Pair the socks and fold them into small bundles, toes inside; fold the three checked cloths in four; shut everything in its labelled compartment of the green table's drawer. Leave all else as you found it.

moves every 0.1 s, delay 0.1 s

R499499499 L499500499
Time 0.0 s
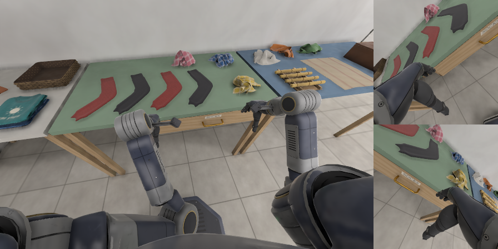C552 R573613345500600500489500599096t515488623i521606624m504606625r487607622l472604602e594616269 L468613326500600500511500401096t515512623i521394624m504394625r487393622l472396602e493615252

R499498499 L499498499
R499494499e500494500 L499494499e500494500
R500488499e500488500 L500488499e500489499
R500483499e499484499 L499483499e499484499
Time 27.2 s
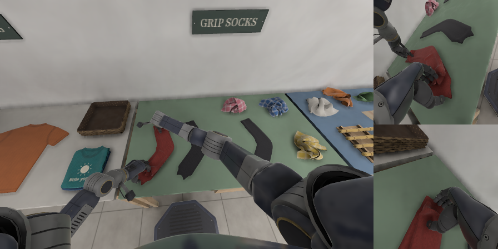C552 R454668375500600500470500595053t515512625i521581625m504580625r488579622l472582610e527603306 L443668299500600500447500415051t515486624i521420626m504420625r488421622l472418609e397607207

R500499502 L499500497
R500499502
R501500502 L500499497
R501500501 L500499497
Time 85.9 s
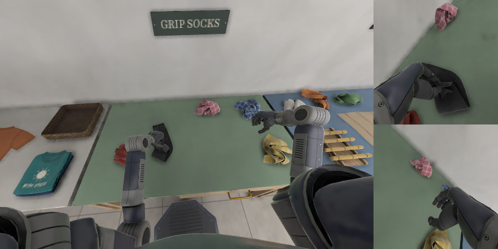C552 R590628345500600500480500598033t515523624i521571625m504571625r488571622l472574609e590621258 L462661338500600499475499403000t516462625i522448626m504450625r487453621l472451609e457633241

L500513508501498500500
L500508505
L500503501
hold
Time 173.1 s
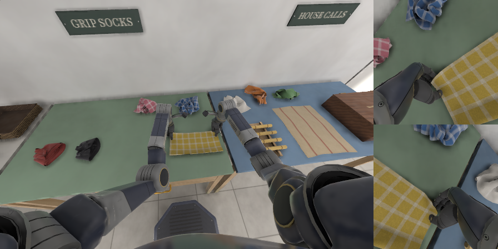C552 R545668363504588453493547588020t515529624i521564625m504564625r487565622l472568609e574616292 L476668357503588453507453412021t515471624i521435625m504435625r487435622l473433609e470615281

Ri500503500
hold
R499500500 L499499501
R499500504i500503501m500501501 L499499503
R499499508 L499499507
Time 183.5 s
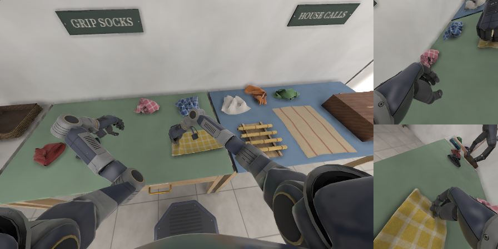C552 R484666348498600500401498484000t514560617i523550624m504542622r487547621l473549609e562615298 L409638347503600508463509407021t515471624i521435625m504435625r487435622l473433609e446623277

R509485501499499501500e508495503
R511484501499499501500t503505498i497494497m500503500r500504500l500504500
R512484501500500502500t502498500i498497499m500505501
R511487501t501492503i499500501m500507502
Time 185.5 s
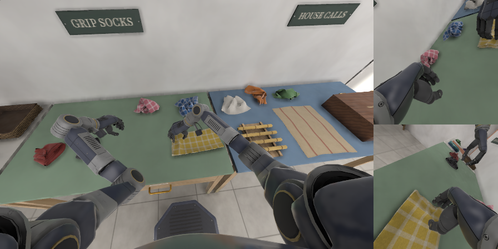C552 R487660348497600499401497484046t513516622i522577629m503577625r487577622l472579609e565614299 L409638347503600508463509407021t515471624i521435625m504435625r487435622l473433609e446623277

R495505497501501499500t501501501i500501498
R496504498i499499498
R497503499t501500501
R498502499t501500501i499499499m501499500
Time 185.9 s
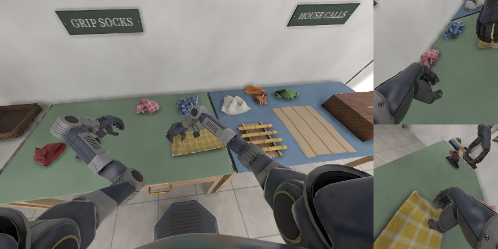C552 R485662347498600500401498485045t514517623i522577626m503577625r487577621l472579609e563614298 L409638347503600508463509407021t515471624i521435625m504435625r487435622l473433609e446623277

hold
hold
R501502499
R501505499
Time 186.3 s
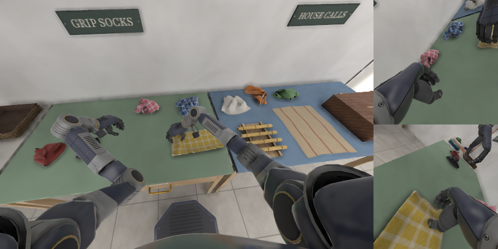C552 R485663347498600500401498485044t515517624i521577625m504576625r487577621l472579609e563615298 L409638347503600508463509407021t515471624i521435625m504435625r487435622l473433609e446623277

R501508499
R500509499
R500510499
R500510499
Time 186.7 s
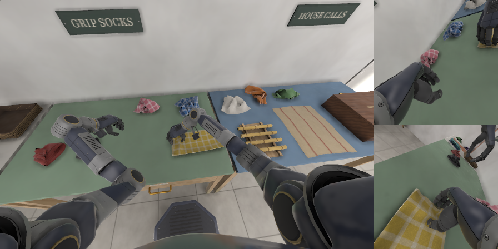C552 R485667347498600500401498485044t515517624i521577625m504576625r487577621l472579609e562615298 L409638347503600508463509407021t515471624i521435625m504435625r487435622l473433609e446623277

R500508499
R501505499
R501503499
hold
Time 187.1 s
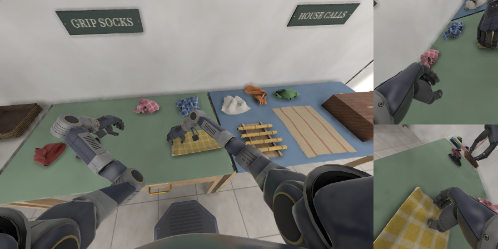C552 R485669347498600500401498485044t515517624i521577625m504576625r487577621l472579609e562616297 L409638347503600508463509407021t515471624i521435625m504435625r487435622l473433609e446623277

hold
R502502499t500504500i500496500m500497500r500496500l500497500
R504502499i500495500m500496500r500495500l500496500
R504502499t500504500i500495500r500495500l500496500
R504502499t500504501i500495500m500496501r500495500l500496500
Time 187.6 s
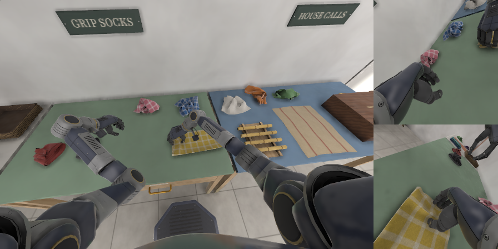C552 R485669348498600500401498485039t515519624i521574625m504574625r487574622l472576609e562616297 L409638347503600508463509407021t515471624i521435625m504435625r487435622l473433609e446623277

R504502499i500495500m500496501r500495500l500496500
R504502499t500503500i500495500m500496500r500495500l500495500
R504503499t500505500i500495500m500494500r500495500l500495500
R504503499t500505500i500495500m500494500r500495500l500495500
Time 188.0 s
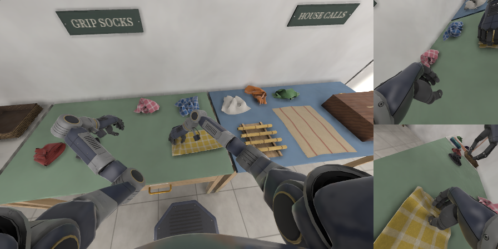C552 R486669348498600500401498485029t515524624i521567625m504569626r487568622l472571609e562616297 L409638347503600508463509407021t515471624i521435625m504435625r487435622l473433609e446623277

R504502499i500494500m500495500r500495500l500495500
R504503499t500504500i500494500m500494500r500495500l500494500
R504503499t500504500i500494500m500494500r500495500l500494500
R504502499t500504500i500494500m500494500r500495500l501494500
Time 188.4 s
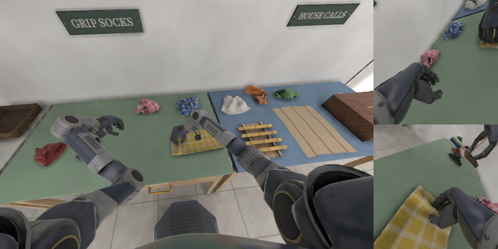C552 R488669348498600500401498485017t515529624i521561626m504562626r487562622l472564609e563616297 L409638347503600508463509407021t515471624i521435625m504435625r487435622l473433609e446623277

R504502499t500504500i500494499m500494499r500495500l501494500
R504502499t500504500i500494499m500494499r500495500l500494500
R505502499t500504500i500494499m500494499r500495500l500494500e503497502
R505502499t500504500i500495500m500494499r500495500l500494500e502498502
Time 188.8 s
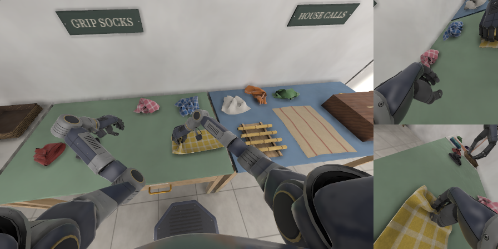C552 R489669348498600500401498485006t515534624i521554625m504556626r487555622l472557610e564616296 L409638347503600508463509407021t515471624i521435625m504435625r487435622l473433609e446623277

Rt500505500i500494499m500493499r500495500l500494500e500499502
Rt500501500i500493498m500495499r500495500
R502503499t501513496i499491497m500494497
Rt503526490i498485494m500491495
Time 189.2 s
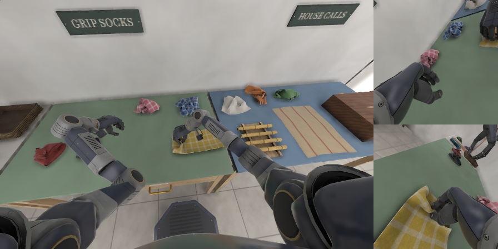C552 R490669348497600500401497485003t515535625i522552626m504554627r487549622l472550610e565616296 L409638347503600508463509407021t515471624i521435625m504435625r487435622l473433609e447623277

Rt504535484i497481491m501488494
Ri497481491
Ri496480491
Rm501488494
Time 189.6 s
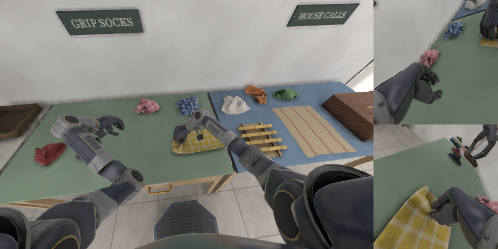C552 R490669348498600500401498485000t516539624i522551626m504554627r487547622l472549610e564616296 L409638348503600508463509407021t515471624i521435625m504435625r487435622l473433609e446623277

R501502498
R501500499t503533484m500487493
R502497499
R502494499i496479490
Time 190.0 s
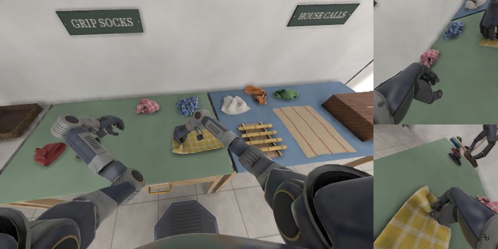C552 R490669348498600500401498485000t516539624i523551626m503553627r487547622l472549610e565616296 L409638347503600508463509407021t515471624i521435625m504435625r487435622l473433609e446623277

R502491499m504489494
R503489499
R505487499500499501500
R507486500499499502500m500487494
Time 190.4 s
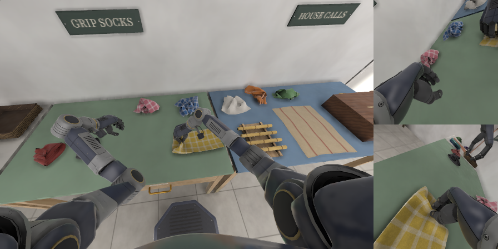C552 R491666348498600500401498485000t516539624i522552626m505553627r487547622l472549610e566616296 L409638347503600508463509407021t515471624i521435625m504435625r487435622l473433609e446623277

R508487501499500502500
R506490500500500502500
R504494499
R502498499
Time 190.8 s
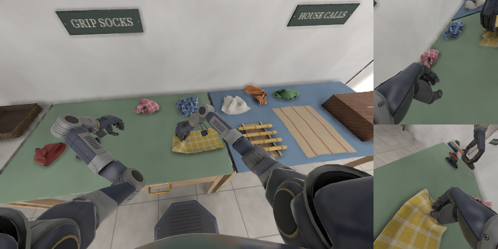C552 R493661349495600499401495484000t516540624i522552626m502550626r487547622l472549610e568615296 L409638347503600508463509407021t515471624i521435625m504435625r487435622l473433609e446623277

hold
Rm503491495
hold
hold
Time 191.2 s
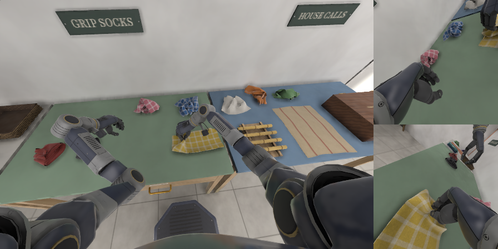C552 R494660349495600499401494484000t516540624i522552626m502549626r487547622l472549610e568615296 L409638347503600508463509407021t515471624i521435625m504435625r487435622l473433609e446623277

Rr501496498
hold
hold
hold
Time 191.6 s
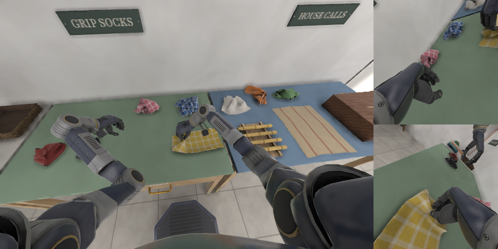C552 R494660349495600499401495484000t516540624i522553626m503550626r488544620l472549610e568615296 L409638347503600508463509407021t515471624i521435625m504435625r487435622l473433609e446623277

hold
R500502499500500499500
R499504499
R499507499500500498500
R499509498501500497500
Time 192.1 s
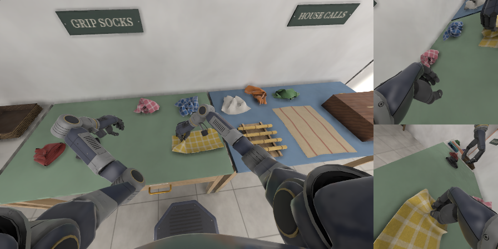C552 R494661349496600499401495484000t516540624i522553626m503550626r488543620l472549610e568615296 L409638347503600508463509407021t515471624i521435625m504435625r487435622l473433609e446623277

R499509498501500497500
R499508499
R499507499500501498500
R499505499
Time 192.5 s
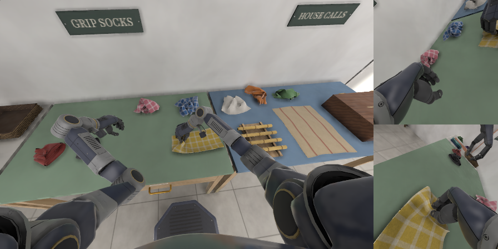C552 R493665349499600500401499484000t515541624i522553626m503550626r488543620l472549610e566615296 L409638347503600508463509407021t515471624i521435625m504435625r487435622l473433609e446623277

R500503499501500499500
hold
hold
hold
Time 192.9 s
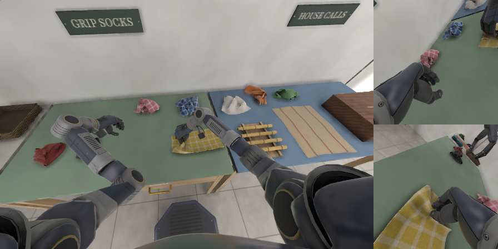C552 R493667349501600500401501484000t515541624i522553626m503550626r488543620l472549610e566616296 L409638347503600508463509407021t515471624i521435625m504435625r487435622l473433609e446623277

R499499499t504529486i496479491m502492495r500501500l500501500
R497499498t502514493i498494497m501503498r499511502l499506501
R496499498t500489500i499514501m500521502r498523503l498523501
R496499498t499474501i500522500m501524501r499529502l500529500
R496499499t501472501i499525498m501520500r500520500
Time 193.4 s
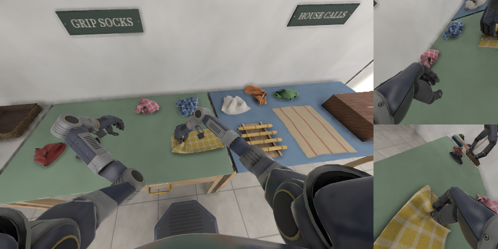C552 R492667348501600500401501484000t514540623i522555627m503555625r487554622l471557611e565616296 L409638347503600508463509407021t515471624i521435625m504435625r487435622l473433609e446623277

R497500499t500482500i499516498m501512498r501509499
R497500499t500495500r501507499l501504499
R497499498
R496499498t500501500r500504500
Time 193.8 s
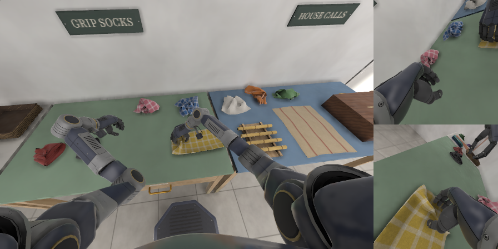C552 R490667348501600500401501484049t515514624i521579625m504578625r488575622l472580610e564615297 L409638347503600508463509407021t515471624i521435625m504435625r487435622l473433609e446623277

R496499498
R497499498
R497499498
R496500498
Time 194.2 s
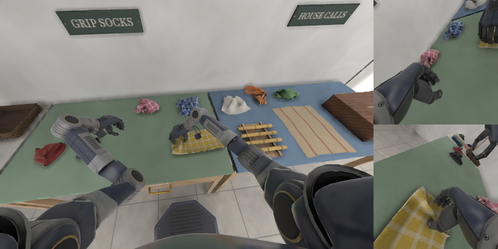C552 R489667348501600500401501484048t515515624i521579625m504579625r488579622l472581609e564615297 L409638347503600508463509407021t515471624i521435625m504435625r487435622l473433609e446623277

R497500499
R497499499
R496499499
R496499498
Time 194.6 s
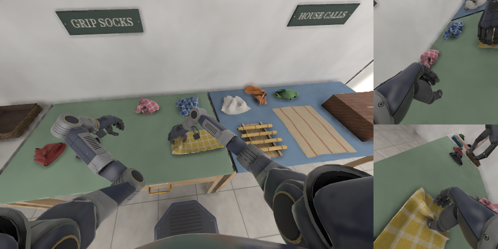C552 R487667348501600500401501484048t515515624i521579625m504579625r488579622l472581609e563615298 L409638347503600508463509407021t515471624i521435625m504435625r487435622l473433609e446623277

R497499498
hold
hold
hold
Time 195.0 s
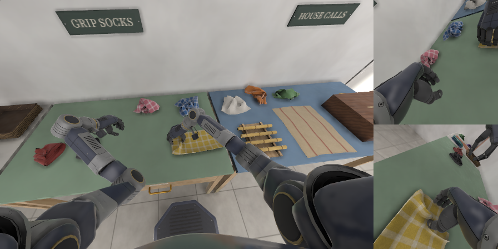C552 R485667347501600500401501484048t515515624i521579625m504579625r488579622l472581609e562615298 L409638347503600508463509407021t515471624i521435625m504435625r487435622l473433609e447623277

R500503499e500497503
R500507499
R500508499
R499507499
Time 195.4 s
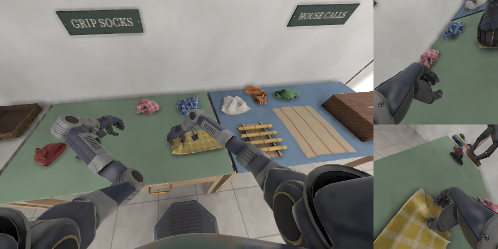C552 R485669347501600500401501484048t515515624i521579625m504579625r488579622l472581609e562615298 L409638347503600508463509407021t515471624i521435625m504435625r487435622l473433609e446623277

R499504499
hold
hold
R502503499t500505500i500496500m499497500r500496500l500496500
R503503499i500495500m500496500r500495500
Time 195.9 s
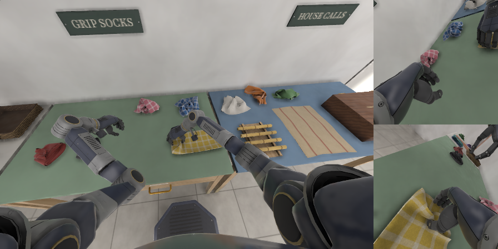C552 R485670348501600501401501485048t515514624i521578625m504578625r488579622l472581609e561615299 L409638348503600508463509407021t515471624i521435625m504435625r487435622l473433609e446623277

R504503499t500505500r500495500l500495500
R504504499t500505500i500496500m500496500r500495500l500495500
R505504499i500496500m500496501r500495500l500495500
R505504499t499504500i500496500r500495500l500495500
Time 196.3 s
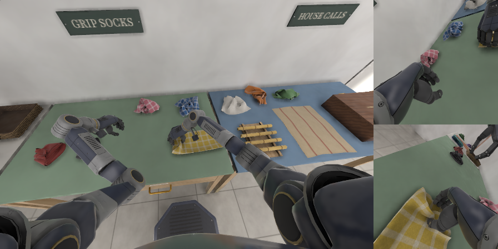C552 R486670348501600501401501485041t516518624i521574625m504574625r488573622l472575609e562615298 L409638348503600508463509407021t515471624i521435625m504435625r487435622l473433609e446623277

R505504499t499504500i500496500m500496500r500495500l500495500
R505504499t499504500i500496500m500495500r500495500l500495500
R505504499t500504500i500496500m500495500r500495500l501495500
R505504499t500504500i500496500m500496500r500495500l501494500
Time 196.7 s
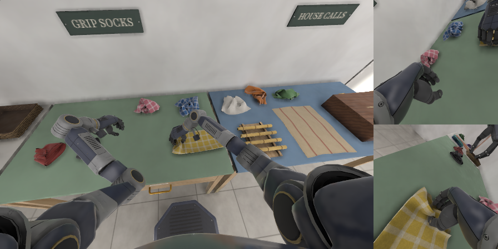C552 R487670348501600501401501485031t515523624i521570625m504569625r488566622l472568609e563615298 L409638348503600508463509407021t515471624i521435625m504435625r487435622l473433609e447623277

R505504499t500504500i500496500m500495500r500495500l500494500
R504504499t499503500i500496500r500495500l500495500
R504504499t499503500i500496500m500496500r500495500l500495500
R505504499t499504500i500496500m500495500r500495500l500494500
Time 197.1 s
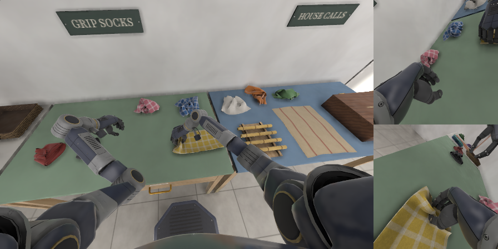C552 R488670348501600501401501485021t516528624i521566625m504563625r488560622l472561609e563615298 L409638348503600508463509407021t515471624i521435625m504435625r487435622l473433609e446623277

R505504499i500496500r500495500l500495500
R505504499t499503500i500496500m500495500r500494500l500494500
R505504499t499503500i500495500m500495500r500494500l500494500
R505504499t500504500i500495500m500495500r500494500l500494500
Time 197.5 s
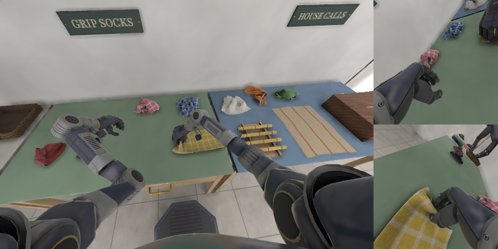C552 R490670349501600501401501485013t515532624i521562625m504559625r487554622l472555609e564616297 L409638348503600508463509407021t515471624i521435625m504435625r487435622l473433609e447623277

Rt500505500i500494500m500494500r500495500
Rt500506500i500493500m500496500
Rt500502499i500492499m500499499
Rt500506499i500495499m500497499r500500499l501501500
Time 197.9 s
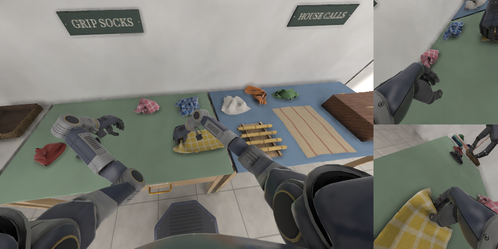C552 R490670349500600501401501485010t515532625i521558627m504555626r487548622l472549610e564616297 L409638348503600508463509407021t515471624i521435625m504435625r487435622l473433609e447623277

Rt501518495i500489496m500493497
Rt503530489i499484493m500490496
Rt504537483i498481491m501489494
R502503498t503533484m501490495r500499500l500499500
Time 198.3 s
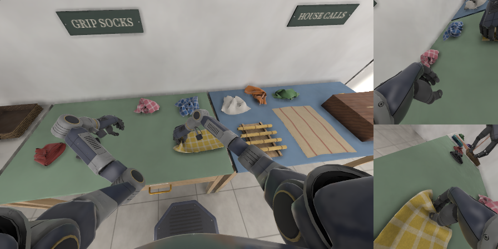C552 R490670349501600501401501485002t516536625i521553625m504553625r487548622l473550610e564616297 L409638348503600508463509407021t515471624i521435625m504435625r487435622l473433609e446623277

R502502498
R501500498i502482492
R501497498
R502493499
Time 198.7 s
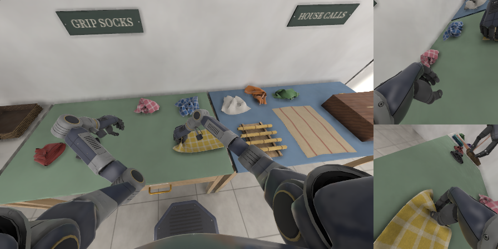C552 R491670348501600501401501485000t515538624i517554625m503552625r487548622l473549610e565616297 L409638347503600508463509407021t515471624i521435625m504435625r487435622l473433609e447623277

R502489499500500501500
R504487499499500502500
R506486500499499503500
R507486501499499504500
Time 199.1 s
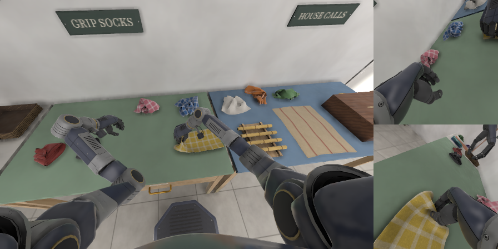C552 R492666348500600500401500484000t515538624i518554625m503552625r487548622l473549610e566615296 L409638347503600508463509407021t515471624i521435625m504435625r487435622l473433609e446623277

R508488500499500503500
R506491500500500502500
R503495499
hold
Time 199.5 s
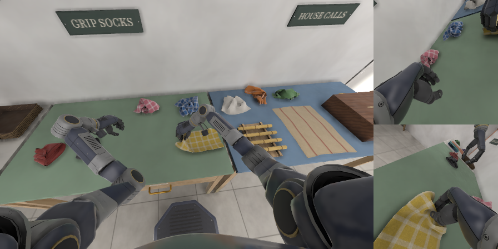C552 R494661349495600499401495484000t515538624i518554625m503552625r487548622l473549610e568615296 L409638347503600508463509407021t515471624i521435625m504435625r487435622l473433609e446623277

hold
hold
hold
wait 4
R505496500500500501500
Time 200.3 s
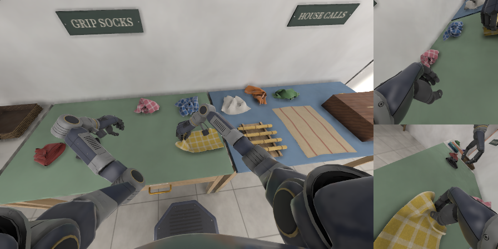C552 R495661349495600499401495484000t515538624i518554625m503552625r487548622l473549610e568615296 L409638347503600508463509407021t515471624i521435625m504435625r487435622l473433609e446623277

R509492501500500502500
R513488501499500503500
R517486501499499504500
R519487502500499504500e511497499
